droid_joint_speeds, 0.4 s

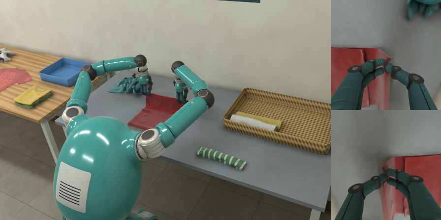R joints 129 56 -77 85 96 -91 -123, 604 -116 106, 15 1 -99, -99 -1 -15, 0, tips 0 -6 143, 12 9 144, -12 9 145. L joints 131 58 -82 86 -81 89 57, 602 128 105, 15 1 -99, 99 1 15, 0, tips 0 7 143, 12 -10 145, -12 -11 145. Torso joints 333. Base. Camera -796 -928 1153, 68 46 -56, 50 -86 -10

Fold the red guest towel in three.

[0.03, 0.22, 0.07, 0.54, -0.07, 0.03, 0.34, 1.00, 0.000, 0.000, 0.000, 0.000, 0.000, 0.000, 0.000, 0.000, 0.000, 0.06, 0.21, 0.06, 0.50, -0.06, -0.04, 0.32, 1.00, 0.000, 0.000, 0.000, 0.000, 0.000, 0.000, 0.000, 0.000, 0.000, 0.000, 0.000, 0.000, 0.000]
